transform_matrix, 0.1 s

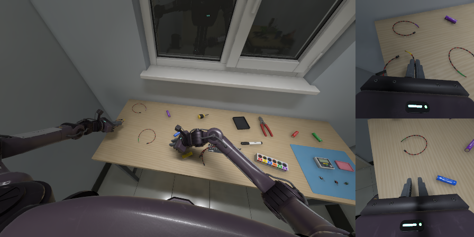R 455 100 74, 17 65 -74, 97 -26 0, 16. L 551 489 60, 69 -34 -64, -45 -89 -1, 3. Camera 131 16 710, 63 10 -77, 16 -99 0
right matrix: 0.191 0.966 0.174 0.455 0.718 -0.259 0.646 0.100 0.669 0.001 -0.743 0.074; gripper: 0.016
left matrix: 0.572 -0.450 0.686 0.551 -0.293 -0.893 -0.341 0.489 0.766 -0.005 -0.643 0.060; gripper: 0.003

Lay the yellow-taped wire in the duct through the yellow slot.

left matrix: 0.557 -0.496 0.666 0.551 -0.322 -0.868 -0.377 0.488 0.766 -0.004 -0.643 0.104; gripper: 0.004
